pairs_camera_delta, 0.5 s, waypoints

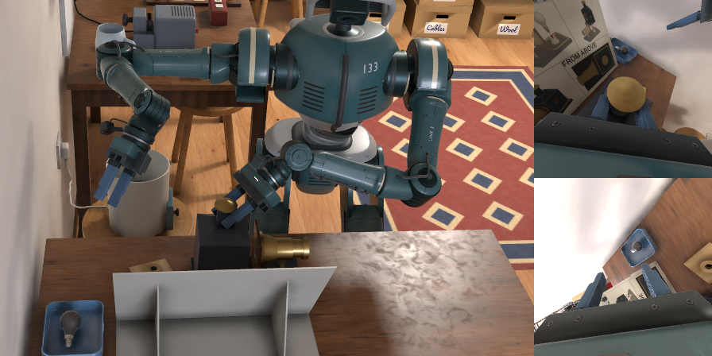R -329 40 1774, -43 90 -11, 19 20 96, 64. L -96 83 1866, -77 64 -6, -51 -55 66, 36. Base. Camera 1314, 8 -82 -56

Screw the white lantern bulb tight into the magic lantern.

R: position x=+0 y=+0 z=+0 | L: position x=+1 y=+7 z=+2 rotation rx=-0.4 ry=+0.8 rz=-1.2 grip=+39 | base forward=+0 left=+0 turn_left=+0.0
